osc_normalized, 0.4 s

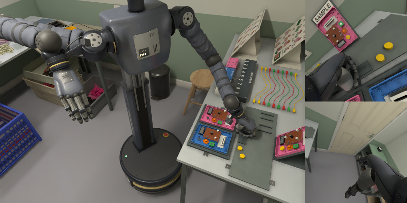R 330 -370 1266, 0 0 -100, 100 0 0, 96, tips 15 -12 123, 21 106 124, 4 106 125, -13 107 122, -28 104 102. L 522 313 810, 0 0 -100, -85 -53 0, 1, tips 18 -34 106, 19 -56 107, 7 -43 73, -10 -40 65, -21 -39 59. Base. Camera 900 -399 1740, -65 33 -68, 51 86 -7

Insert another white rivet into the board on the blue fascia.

[0.000, 0.000, 0.000, 0.000, 0.000, 0.000, -1.00, 0.000, 0.000, 0.000, 0.000, 0.000, 0.000, 0.000, 0.000, 0.000, 0.000, 0.000, 0.000, 0.000, 0.000, 0.000, -0.002, -0.002, 0.040, 0.000, 0.000, 0.000, 0.99, -0.002, -0.021, -0.006, 0.003, 0.018, -0.006, 0.000, -0.001, -0.023, 0.000, 0.000, -0.017, 0.004, -0.003, -0.018, 0.000, 0.000, 0.000]
